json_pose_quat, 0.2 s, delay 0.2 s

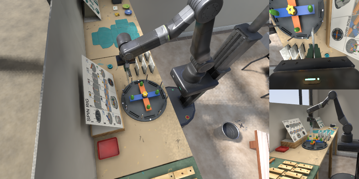R 566 -104 233, -1 -1 -100, 100 -8 -1, 4. Base. Camera 692 405 917, -17 -45 -88, -95 31 2
{"arm": {"position": [0.566, -0.104, 0.233], "rotation": [0.000, -0.735, -0.678, 0.004], "gripper": 0.004}, "base": [0.000, 0.000, 0.000]}

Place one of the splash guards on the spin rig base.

{"arm": {"position": [0.606, -0.014, 0.236], "rotation": [0.001, -0.735, -0.678, 0.001], "gripper": 0.000}}
